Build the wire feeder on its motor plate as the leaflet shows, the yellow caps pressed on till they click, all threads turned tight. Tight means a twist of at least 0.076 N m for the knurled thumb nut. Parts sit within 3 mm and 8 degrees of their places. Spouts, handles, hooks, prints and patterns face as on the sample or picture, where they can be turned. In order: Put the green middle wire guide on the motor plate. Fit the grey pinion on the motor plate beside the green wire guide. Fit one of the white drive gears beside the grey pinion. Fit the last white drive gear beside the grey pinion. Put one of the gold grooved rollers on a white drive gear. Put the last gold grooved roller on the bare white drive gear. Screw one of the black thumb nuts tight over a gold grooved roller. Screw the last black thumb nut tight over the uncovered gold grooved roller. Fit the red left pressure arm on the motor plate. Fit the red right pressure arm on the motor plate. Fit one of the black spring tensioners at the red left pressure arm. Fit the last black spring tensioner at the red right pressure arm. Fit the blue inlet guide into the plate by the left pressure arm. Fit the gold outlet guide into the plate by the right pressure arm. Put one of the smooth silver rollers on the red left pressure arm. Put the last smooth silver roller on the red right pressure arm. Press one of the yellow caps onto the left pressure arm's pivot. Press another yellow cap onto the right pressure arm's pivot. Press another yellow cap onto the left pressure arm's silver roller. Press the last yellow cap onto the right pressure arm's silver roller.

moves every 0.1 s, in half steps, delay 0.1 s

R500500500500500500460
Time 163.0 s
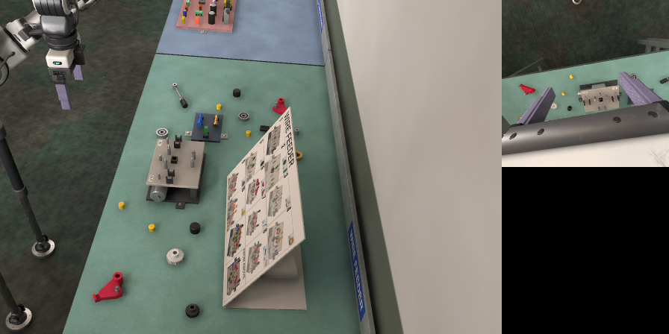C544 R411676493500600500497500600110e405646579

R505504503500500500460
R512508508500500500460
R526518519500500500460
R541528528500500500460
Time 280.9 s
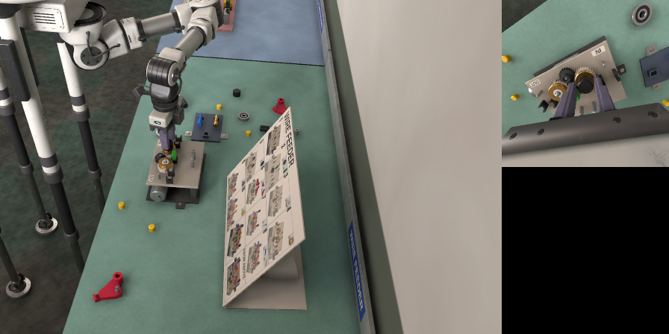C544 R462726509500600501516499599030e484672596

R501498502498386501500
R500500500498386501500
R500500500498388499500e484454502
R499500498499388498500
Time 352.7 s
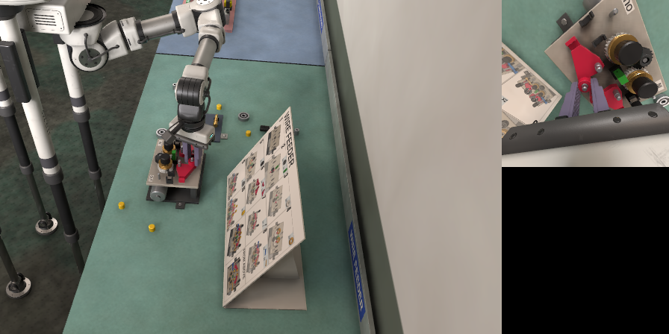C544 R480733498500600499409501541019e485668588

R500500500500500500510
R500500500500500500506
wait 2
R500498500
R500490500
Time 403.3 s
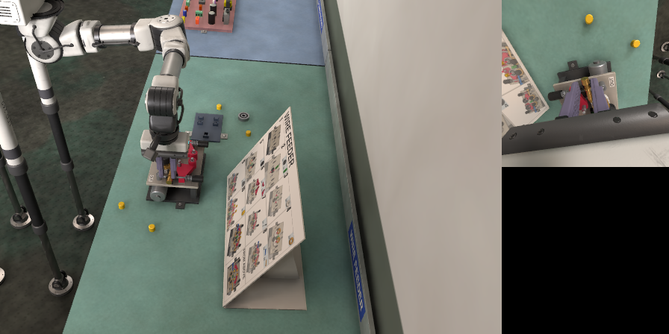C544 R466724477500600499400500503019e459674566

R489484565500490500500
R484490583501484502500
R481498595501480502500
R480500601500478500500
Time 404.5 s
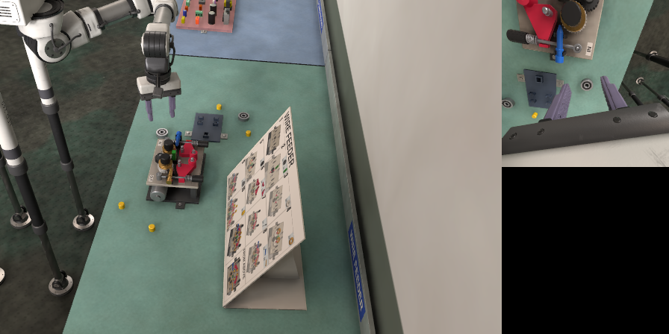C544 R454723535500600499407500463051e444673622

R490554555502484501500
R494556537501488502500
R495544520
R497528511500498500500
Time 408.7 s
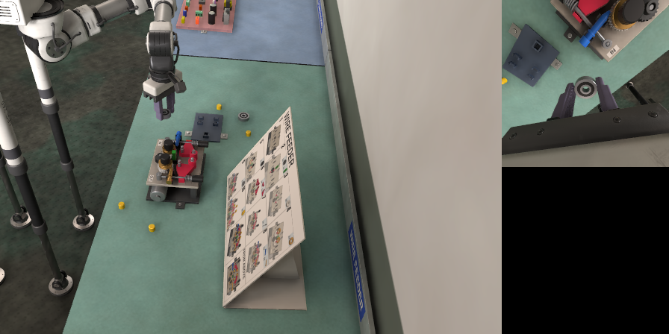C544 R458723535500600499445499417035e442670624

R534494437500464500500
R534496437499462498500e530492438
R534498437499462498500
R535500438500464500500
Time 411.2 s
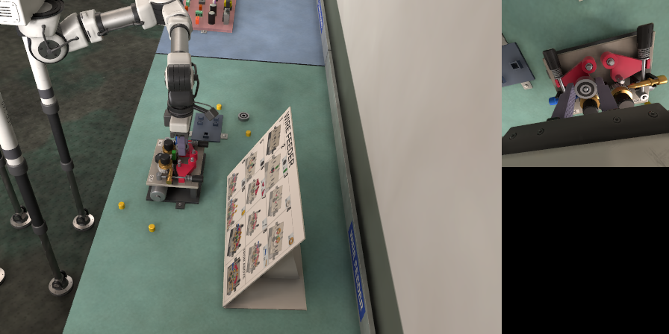C544 R473731508501600499497499400035e455669597

R500512500
hold
R500504500
hold
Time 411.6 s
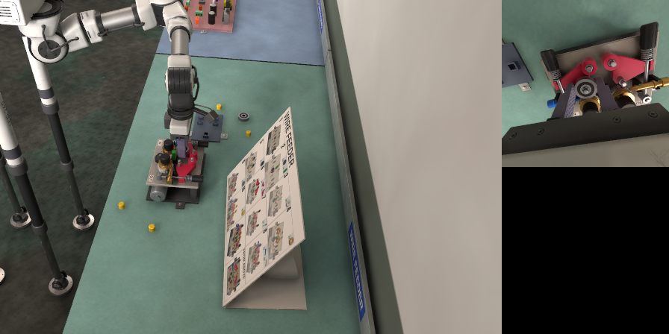C544 R473732508501600499497499400035e455670597

hold
R500500500
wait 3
R500500500500500500510
R500500500500500500506
hold
hold
R500498500
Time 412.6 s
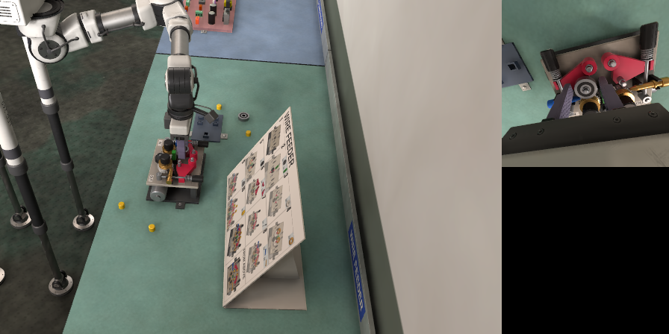C544 R473732508501600499497499400041e455670597

R500488500
R500476500
R501460502
R504454507
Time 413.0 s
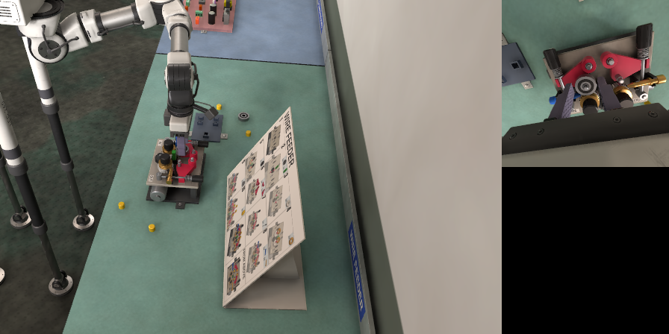C544 R473729508501600499497499400041e455669597

R514462521
R527474538500500500510
R541486559
R549494573
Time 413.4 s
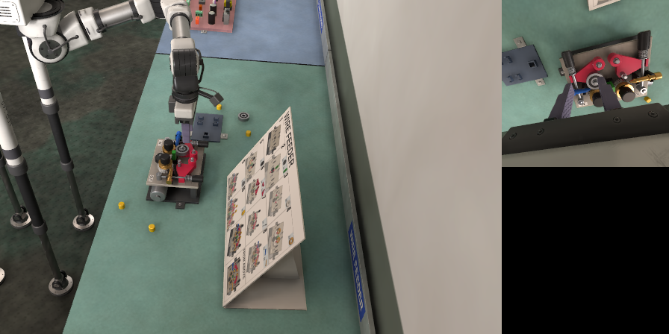C544 R477721514501600499497499400041e453665600

R553500581
R556502584
R557506586
R557512586
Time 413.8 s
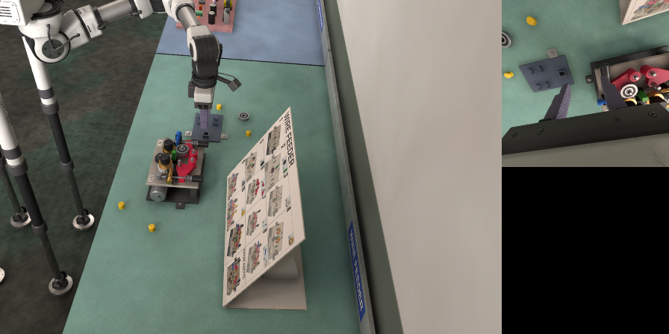C544 R490722534501600499497499400051e448667614

R556520584
R556526582
R555532580502500499500
R553536581
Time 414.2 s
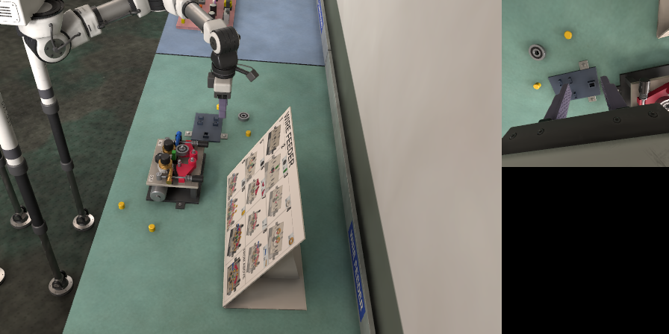C544 R500726549501600499497499400051e445670620

R553536581
R550534577
R545530566500500500500
R535524552
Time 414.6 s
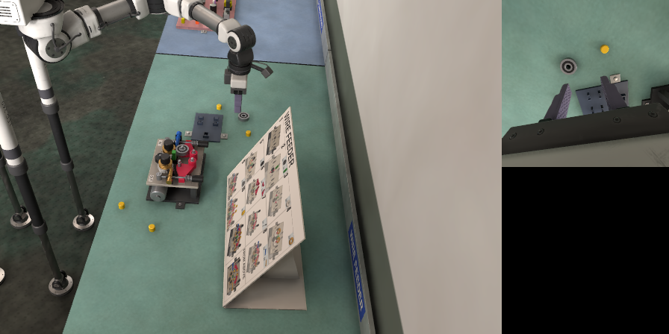C544 R511733566501600500497500400051e443674624

R524516535
R514508519
hold
R501500502
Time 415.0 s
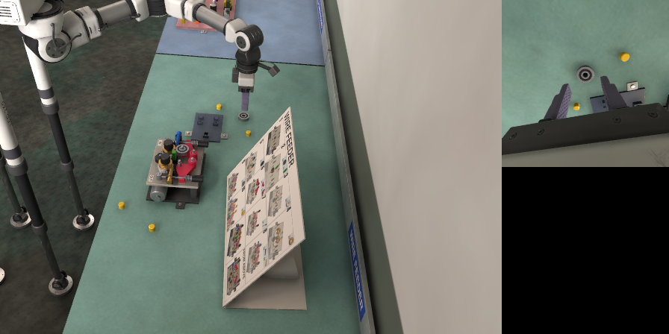C544 R516736572501600500497500400051e442677625

R500500500
hold
R500504500
R500516500
R502528499
R502540499e506528498
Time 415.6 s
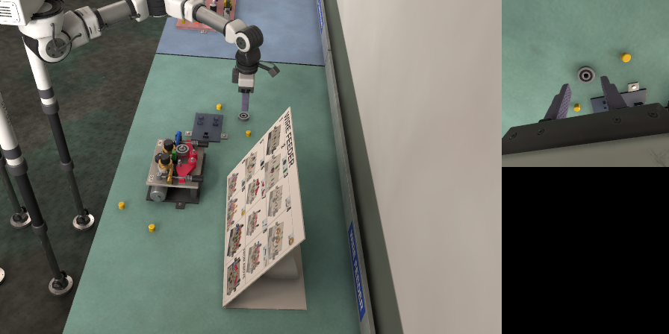C544 R516738572501600500497500400051e442678625

R500544500
R500542500
R500534500
R500524500
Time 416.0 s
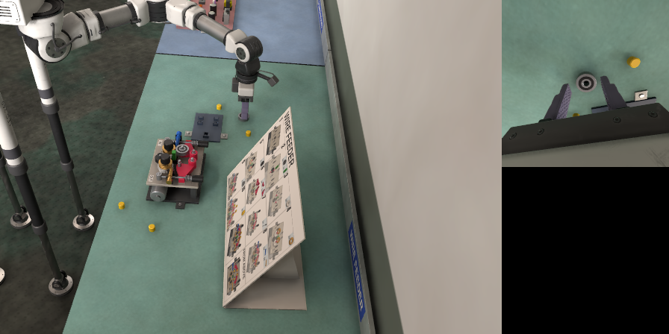C544 R516746572501600500497500400051e443683626

R500516500
hold
hold
hold
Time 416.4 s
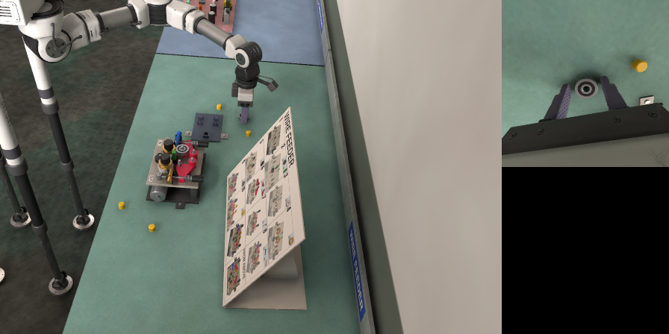C544 R516750572501600500497500400051e443685625

hold
R500500500500500500480
hold
hold
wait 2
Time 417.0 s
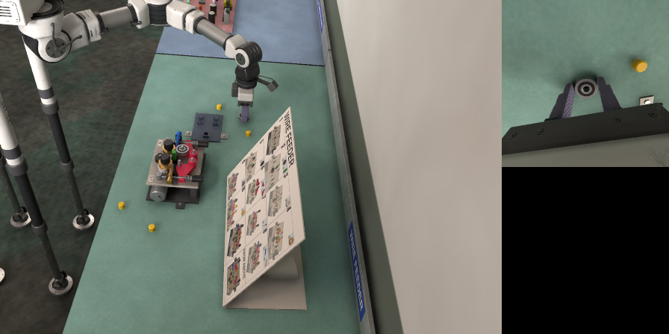C544 R516750572501600500497500400036e443685625

hold
hold
R500500500500500500493
hold
R500500500500500500504
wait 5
R499488498
R499474496
R492452488
R484438473
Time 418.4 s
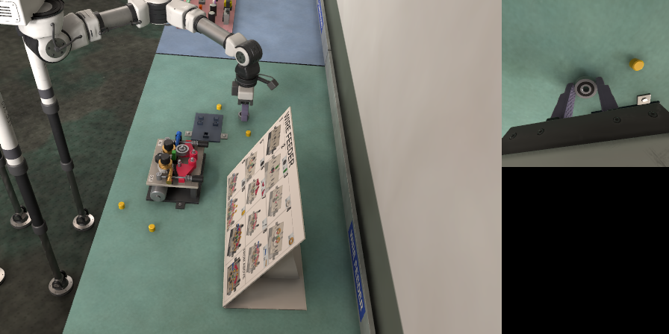C544 R516746572501600500497500400036e443682625

R472430450
R462434430
R455442419
R451452414
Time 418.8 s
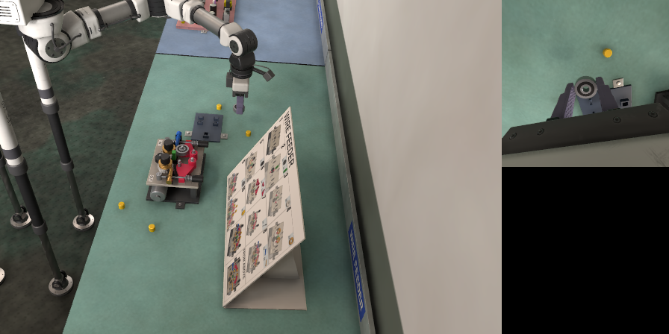C544 R511734562501600500497500400036e444676623

R448458411
R450460408
R447468407
R447476405
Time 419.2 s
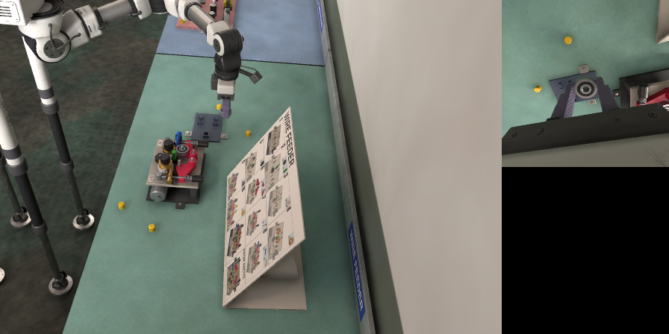C544 R500725543501600500497500400036e447670616

R447486405
R446492403
R444496403
R446498403e523500433
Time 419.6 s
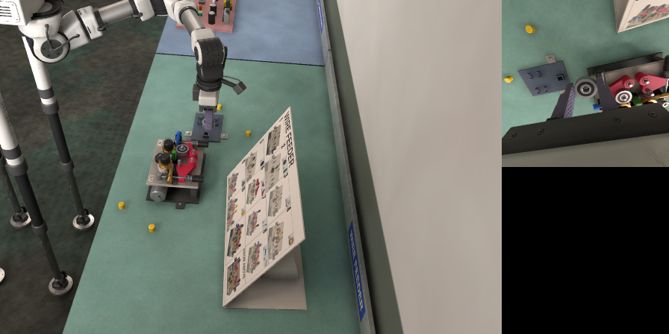C544 R487721520501600500497500400036e452665602

R446498403
R447500407
R455506421
R466514439
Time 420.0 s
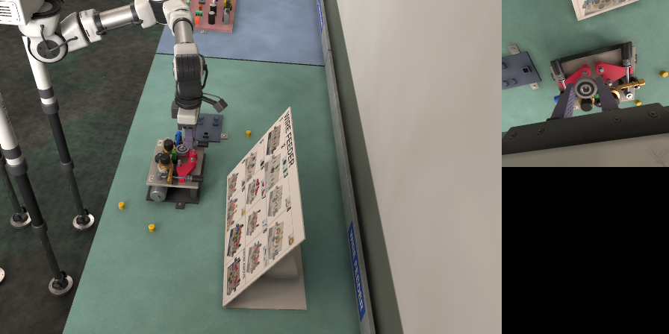C544 R477721503501600500497500400036e456665590

R482522464
R491522484
R497514497
hold
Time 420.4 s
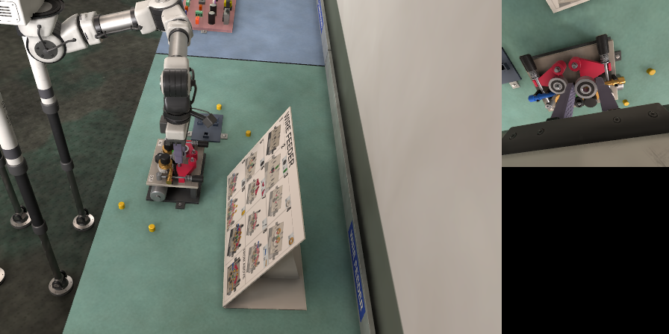C544 R472725494501600500497500400036e457667583

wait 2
R500500500
R502502501
hold
R501502502
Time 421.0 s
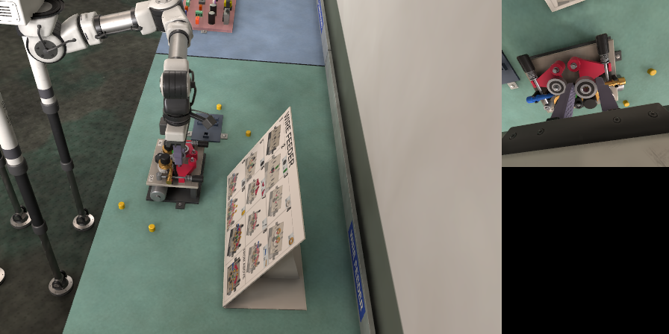C544 R472726494501600500497500400036e457667583

R500504500
R500508500
R500510500
R500510500
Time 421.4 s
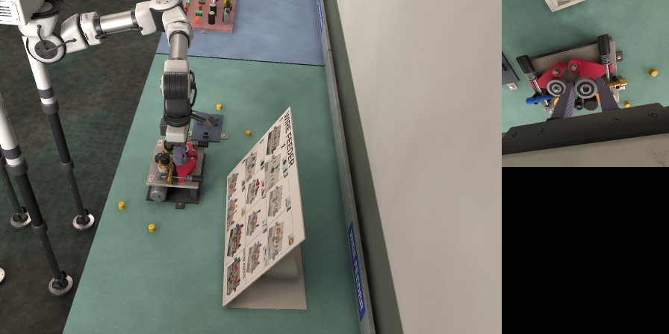C544 R472727494500600500497500400036e457667583

R500510500
R500510500
R500510500
R500510500
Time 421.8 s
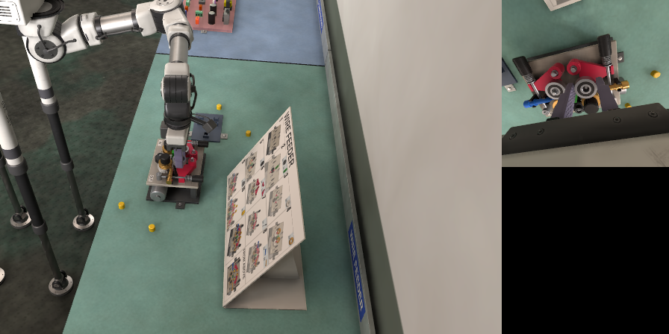C544 R472729494501600500497500400036e458669583

R500510500
R500510500
R500510500
R500510500
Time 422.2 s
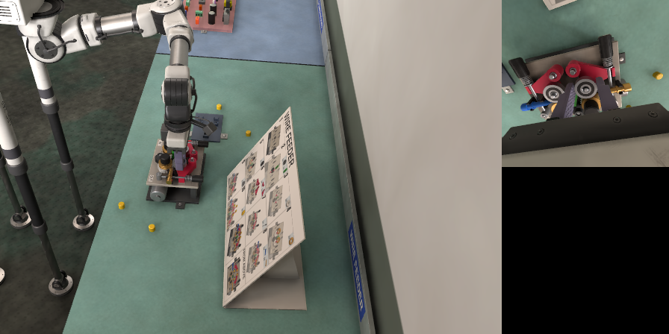C544 R472731494500600500497500400036e458670583

R499508498
hold
R500504500
hold
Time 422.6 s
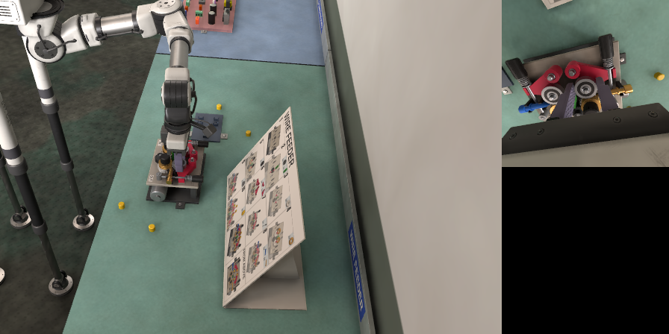C544 R472732494501600500497500400036e458670583

hold
R500500500
hold
hold
hold
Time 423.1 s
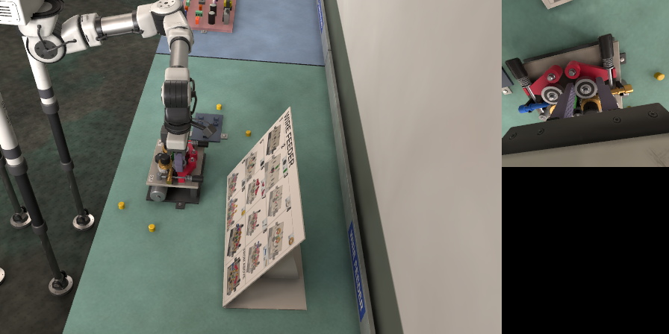C544 R472732494500600500497500400036e458670583

R500500500500500500510
R500500500500500500505
hold
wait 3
R500496500
